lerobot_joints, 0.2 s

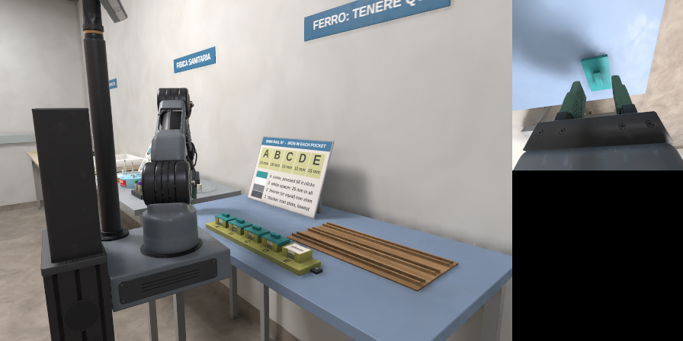R joints -66 42 87 0 51 -29, 277 475 60, 0 0 -100, -100 -9 0, 44. Torso joints 524. Base. Camera -182 -823 395, 52 84 -17, 85 -53 -2
{"j1.pos": -65.6, "j2.pos": 42.2, "j3.pos": 86.6, "j4.pos": -0.4, "j5.pos": 51.4, "j6.pos": -29.5, "grip.pos": 47, "t1.pos": 523.5, "forward.pos": 0.0, "left.pos": 0.0, "turn_left.pos": 0.0}

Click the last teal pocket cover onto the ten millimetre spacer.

{"j1.pos": -65.9, "j2.pos": 44.2, "j3.pos": 85.4, "j4.pos": -0.3, "j5.pos": 50.2, "j6.pos": -29.2, "grip.pos": 47, "t1.pos": 523.5, "forward.pos": 0.0, "left.pos": 0.0, "turn_left.pos": 0.0}
